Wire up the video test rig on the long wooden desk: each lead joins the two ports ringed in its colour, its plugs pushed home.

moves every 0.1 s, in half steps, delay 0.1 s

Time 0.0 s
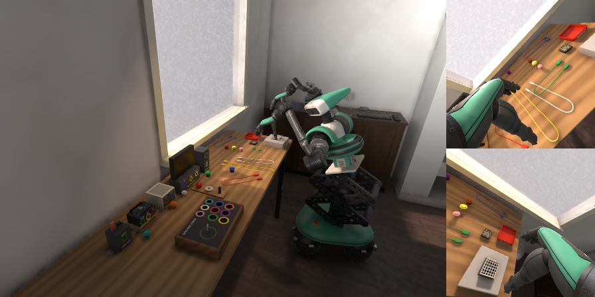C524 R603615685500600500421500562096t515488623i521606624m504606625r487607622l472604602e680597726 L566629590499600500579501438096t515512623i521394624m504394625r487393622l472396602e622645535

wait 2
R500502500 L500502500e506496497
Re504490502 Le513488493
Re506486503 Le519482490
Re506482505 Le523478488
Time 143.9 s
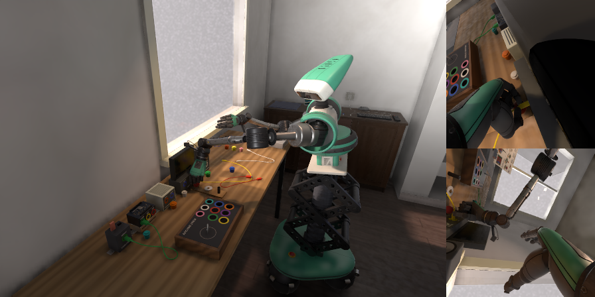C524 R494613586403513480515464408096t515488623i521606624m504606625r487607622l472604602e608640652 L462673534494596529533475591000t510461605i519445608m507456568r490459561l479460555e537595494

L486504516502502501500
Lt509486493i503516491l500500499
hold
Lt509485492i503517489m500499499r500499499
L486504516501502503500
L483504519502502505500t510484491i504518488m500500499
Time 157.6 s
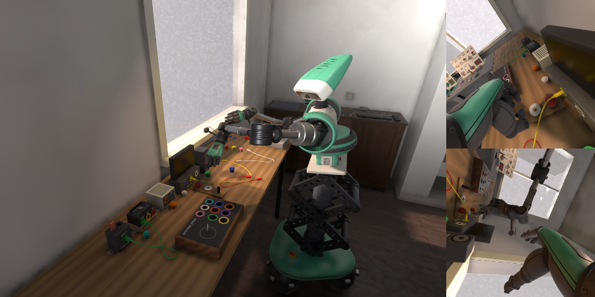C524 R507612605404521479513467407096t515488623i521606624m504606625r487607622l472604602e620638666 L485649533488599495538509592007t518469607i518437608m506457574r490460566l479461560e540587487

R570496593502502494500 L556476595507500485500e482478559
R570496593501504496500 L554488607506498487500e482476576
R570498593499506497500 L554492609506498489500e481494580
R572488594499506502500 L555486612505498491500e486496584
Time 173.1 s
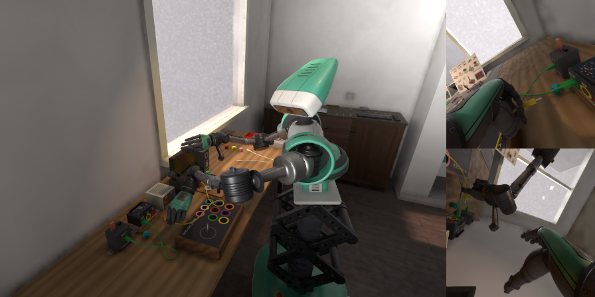C524 R456614507403513480514464408096t515488623i521606624m504606625r487607622l472604602e557642593 L448667442477594475526530592000t517462606i519447608m507455565r490458558l478460553e512602412

L465514519498498496500
L455518524496498495500
L451520526497496493500
L454518526499496495500i501504498
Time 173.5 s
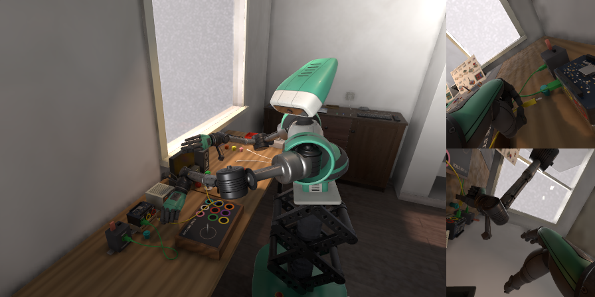C524 R456614507403513480514464408096t515488623i521606624m504606625r487607622l472604602e557642593 L439671447482595473525531592000t517462606i519447608m507455565r490458558l478460553e507605424

L461514521m500501501r500501501l501500501e484508553
L470508515500498500500m500501502
L480502509i501505497r500501502
L489500507t502495498r500500501
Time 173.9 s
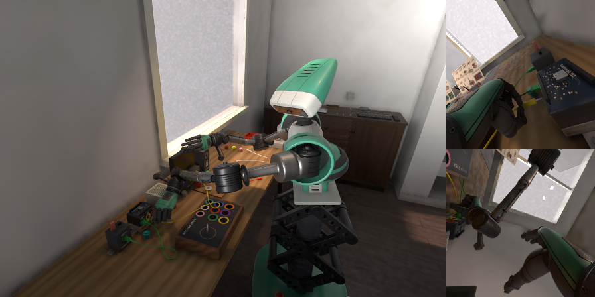C524 R456614507403513480514464408096t515488623i521606624m504606625r487607622l472604602e557642593 L432673450484595472524531592000t517462606i519447608m507456567r490458559l479460553e505607432

L495498501t501495498
Lm500499498r500499499l500499499
L500498500r500499498
hold
Lm500500499l500500499
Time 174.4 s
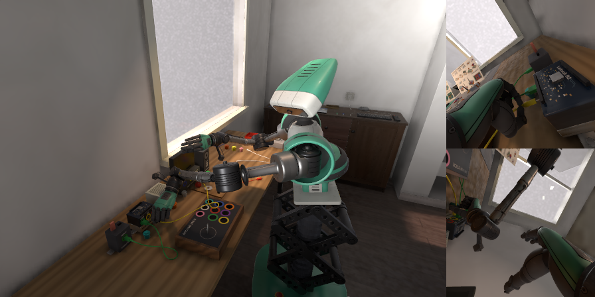C524 R456614507403513480514464408096t515488623i521606624m504606625r487607622l472604602e557642593 L431673451484595472524531592000t517462606i520447608m507455565r490458558l478459553e505607434

L502496501
L501494503
L498496503
L494498506
L492500505
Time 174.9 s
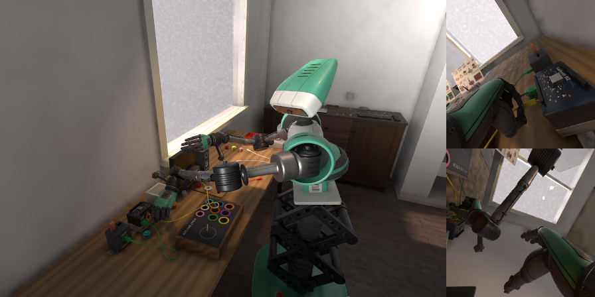C524 R456614507403513480514464408096t515488623i521606624m504606625r487607622l472604602e557642593 L431672451483595472524531592000t517462606i520447608m507455565r490458558l478459552e505607434

L491500504501500503500
L490500505501500505500
L490502508503502507500
hold
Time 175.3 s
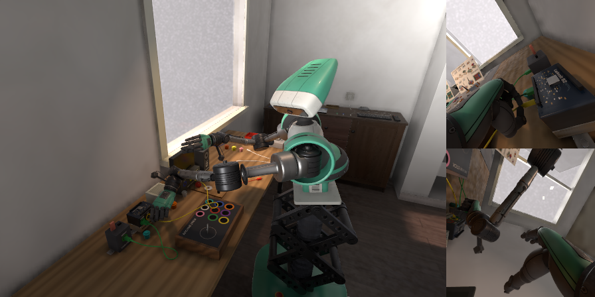C524 R457614507403513480514464408096t515488623i521606624m504606625r487607622l472604602e557642593 L429672452481594473523531592000t516462606i520447608m507455565r490458558l478459552e505608435

L492500505501500503500t503494497
Li501506496
Lt503493497i501507496
L498500503t503492496
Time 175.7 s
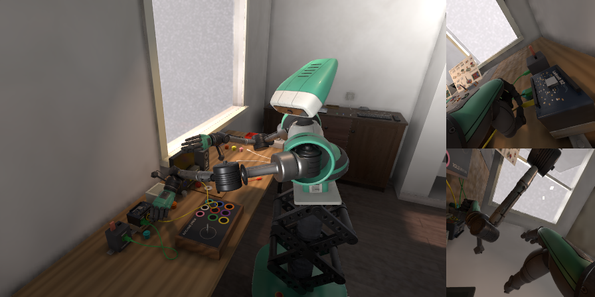C524 R456614507403513480514464408096t515488623i521606624m504606625r487607622l472604602e557642593 L429672452480594473523531592000t515462606i520447608m507455565r490458558l478459552e505608436

Li501508495
L495500504t503491496i501509495m500500501r500500501l501500501
L490500508502502501500t503491495i501509494m500501502r500501502l501501502
L486500512502502504500t503490495i501510494m500501503
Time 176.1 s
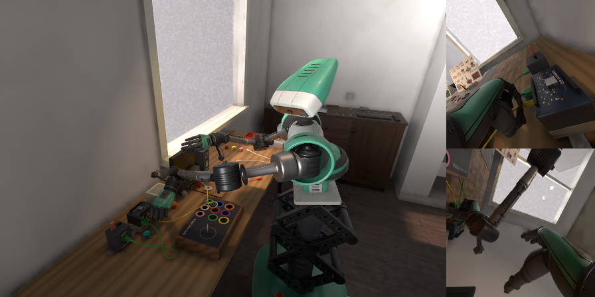C524 R457614507403513480514464408096t515488623i521606624m504606625r487607622l472604602e557642593 L428672453480594474523530592000t515461606i520447608m507456566r490458559l479459553e504608436

L483500513t504489494i501511493
L479500515502500504500
L478498517501500505500t505488493i502512492
L476498520501502505500
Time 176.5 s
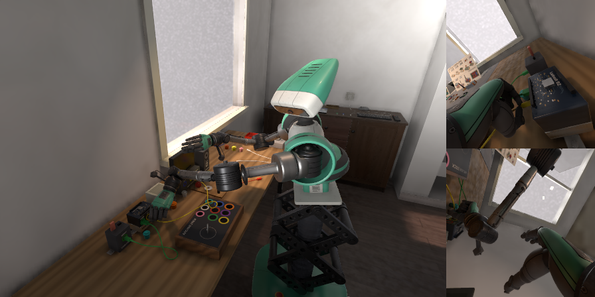C524 R457613507403513480514465408096t515488623i521606624m504606625r487607622l472604602e557642593 L427672454477594475521530593000t513461606i519446609m507456568r490459560l479460554e504609438

L477500519t506487493i503514491
L477500519
Lt507487492i503516489m500500499
L481502516502504501500
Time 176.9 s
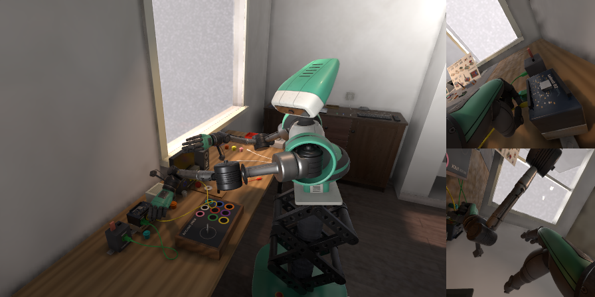C524 R458613506403512480514465408096t515488623i521606624m504606625r487607622l472604602e557642593 L426672454476594475520530593000t511460606i519446609m507456568r490459560l479460554e504609440

Lt508486491i504517488r500500499
hold
Lt508485490i504518487m500499499l500499499
L482500515
L489500510t508484490i504519487r500499499
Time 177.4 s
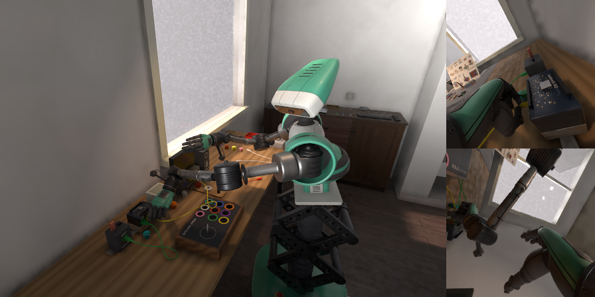C524 R457613506403512480514465408096t515488623i521606624m504606625r487607622l472604602e557642593 L426672454475594475521530593000t511459606i519445609m507456566r490459559l478459553e504609439

L495500504t508487491i504516488r500499500
L503498499t507496497i502507494m500501503r500500502l501501502
L507496497t505505501i500496498r500500504l500501503
L507496500t504508502i499493499m500502505r500502506l501503504
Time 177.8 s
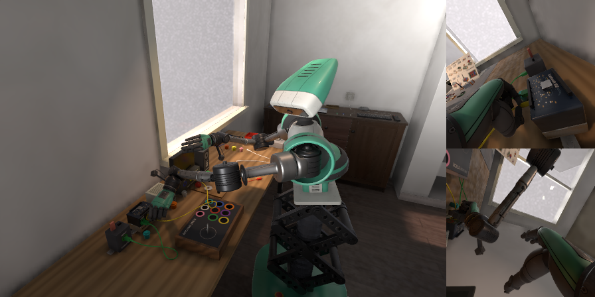C524 R456614507403513480514464408096t515488623i521606624m504606625r487607622l472604602e557642594 L426672454475594476522530593000t513460606i519446609m507456567r490458559l478459554e504608436

L508486498t503508502i498492500m499500506l501502503
L510474495t501503500i499498501r500501503l501501502e501480487
L523454488t500504499i499496500m500500502r500500502l500500501e503468469
L542434481m500500501e510460445
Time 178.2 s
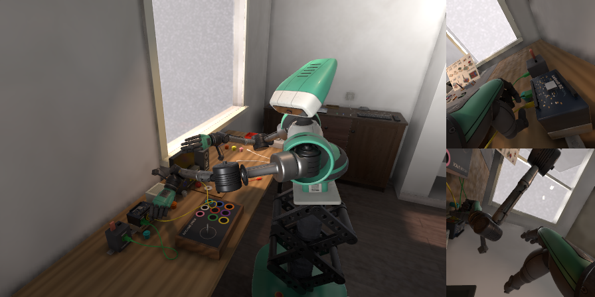C524 R456614507403513480514464408096t515488623i521606624m504606625r487607622l472604602e557642594 L428669453475594476522530593005t517468607i518438608m506457573r490460565l479462558e505606433

L554426472503504499500l500499501e521458424
L555424470508512498500t500501500i500499500
L552436473515526495500
L542450477521540492500
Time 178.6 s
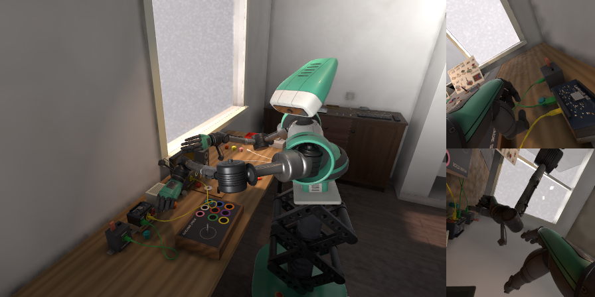C524 R456614507403513480514464408096t515488623i521606624m504606625r487607622l472604602e557641593 L440653448474595482529526592009t517471606i518436608m506457574r490460566l479461559e512596412

L534460479526546492500
L531462479529548492500
L528466482526544492500
L521472485519534495500
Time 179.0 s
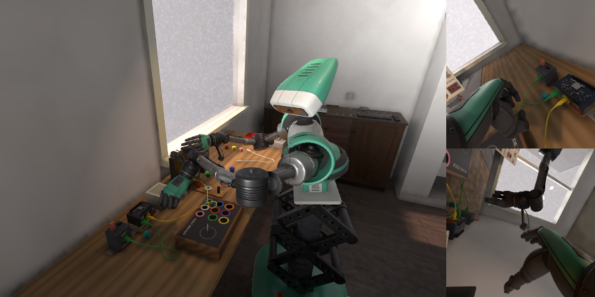C524 R456614507403513480514464408096t515488623i521606624m504606625r487607622l472604602e557641594 L447645444477597505556509582009t517471606i518436608m506457574r490460566l479461559e524594396

L512482491511522497500
L505492499505510499500
L500498500
hold
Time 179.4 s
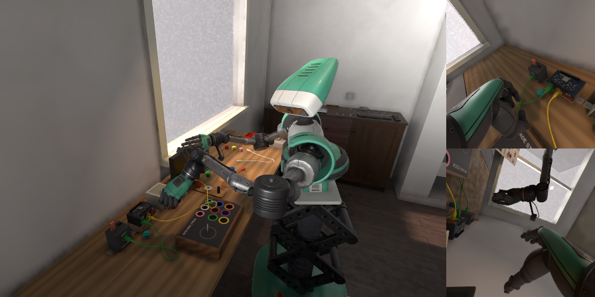C524 R456614507403513480514464408096t515488623i521606624m504606625r487607622l472604602e557641593 L450641443481597518570500571009t517471606i518436608m506457574r490460566l479461559e533595388

hold
hold
hold
L502502501
hold
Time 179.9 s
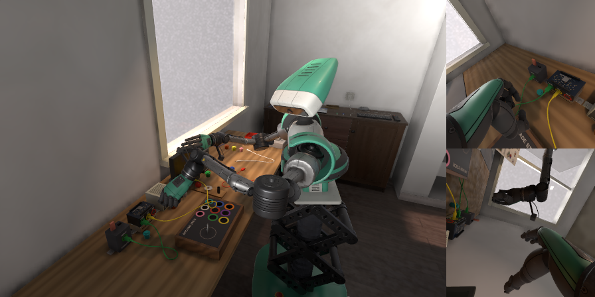C524 R456614507403513480514464408096t515488623i521606624m504606625r487607622l472604602e557641593 L450642443481596518570500571009t517471606i518436608m506457574r490460566l479461559e533595387

hold
hold
B497498498
B489493493
B479487487
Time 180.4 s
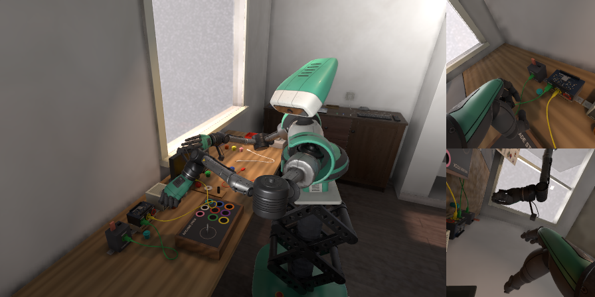C524 R457614508403513481514464408096t515488623i521606624m504606625r487607622l472604602e558641594 L450642444482597518570500571009t517471606i518435608m506457574r490460566l479461559e533595388

B469481481
B460476476
B454472472
B451470470
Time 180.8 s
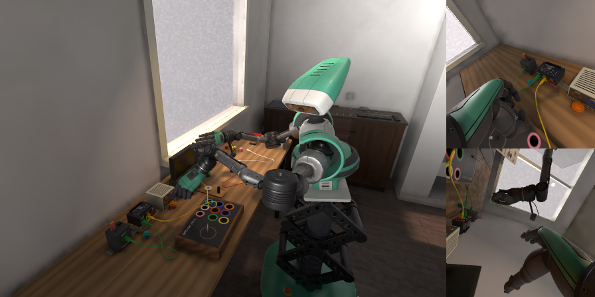C524 R478614525402513488507464407096t515488623i521606624m504606625r487607622l472604602e585641603 L466642461483597520575500566009t517471606i518436608m506457574r490460566l479461559e545595400

B450470470
B452471471
B456474473
B462478476
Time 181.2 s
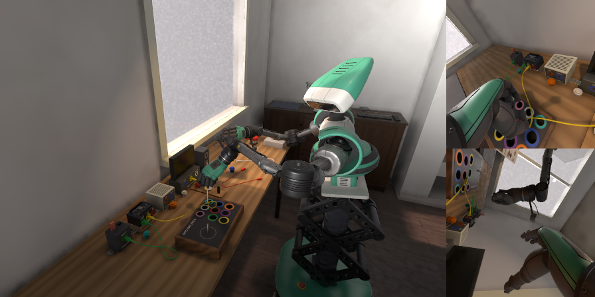C524 R502613541401513496500464407096t515488623i521606624m504606625r487607622l472604602e611641610 L485642479484596521580500560009t517471606i518436608m506457574r490460566l479461559e557595410

B470482481
B481488488
B491494495
hold
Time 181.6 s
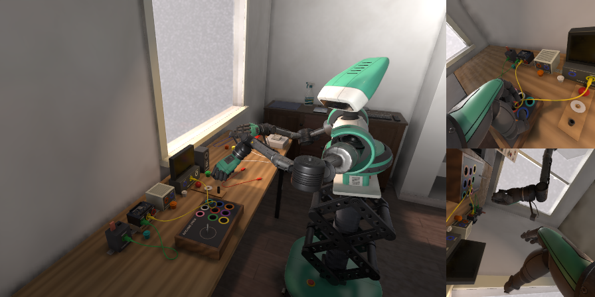C524 R518613550401512501495464407096t515488623i521606624m504606625r487607622l472604602e633641614 L498641489485596522583501555009t517471606i518436608m506457574r490460566l479461559e567595417

hold
hold
hold
hold
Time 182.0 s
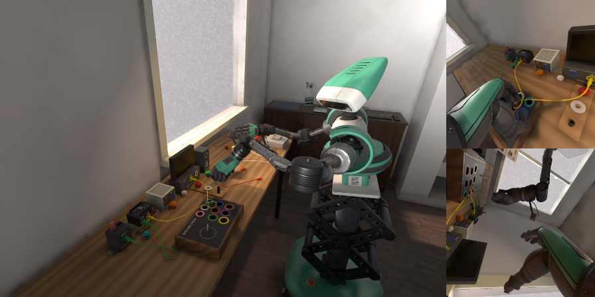C524 R516614550401513501495464407096t515488623i521606624m504606625r487607622l472604602e633642614 L497642488485597522583500555009t517471606i518436608m506457574r490460566l479461559e567595417

hold
hold
R511498517501500496500 L506502508498508499500
R527496537502498494500 L516504521496518499500
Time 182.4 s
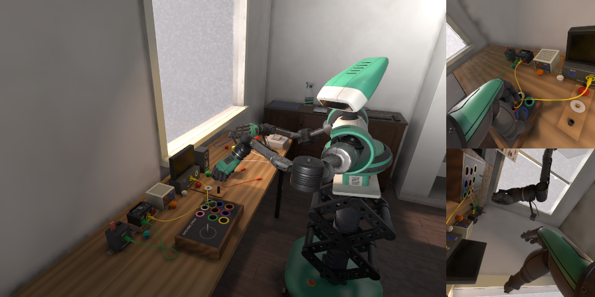C524 R517614551401514501495465407096t515488623i521606624m504606625r487607622l472604602e634641615 L497642489486597521584500554009t517471606i518436608m506457574r490460566l479461559e567595417

R549492566503498491500 L530506540494534498500
R566490589505498487500 L540508555491546495500
R574492603505496485500e596428577 L544510560489552494500t500499500
R577492606503494486500 L548512562489554494500
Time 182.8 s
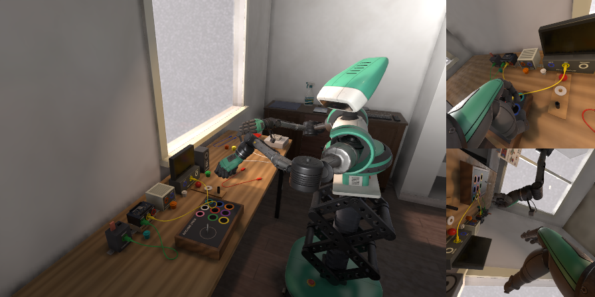C524 R528613566402521500494468406096t515488623i521606624m504606625r487607622l472604602e644632627 L504644498494598519595500530009t517471606i518436608m506457574r490460566l479461559e567595418

R578490604501494492500 L548514562491554497500
R578490602501494496500 L547512564492556497500
R578492604499494502500 L547512564492556499500e487492519
R576494603497494508500 L549512564494556500500
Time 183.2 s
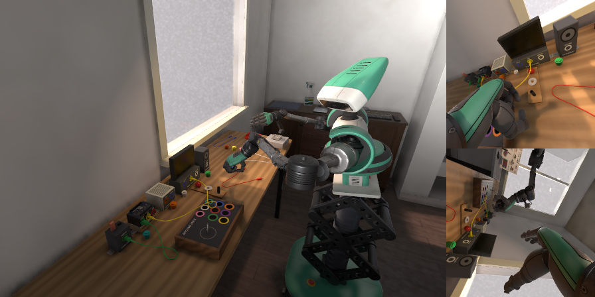C524 R545611588404526496496469405096t515488623i521606624m504606625r487607622l472604602e667626634 L514647511503599512599499489009t517470606i518435608m506457574r490460566l479461559e564595421

R575494601495492515500 L549512564496556501500
R568496594492492516500e553558466 L549514564496554501500
R552496576493496514500e526566463 L549512564497554501500e482498527
R534500553497498509500e509552469 L551514565499556502500
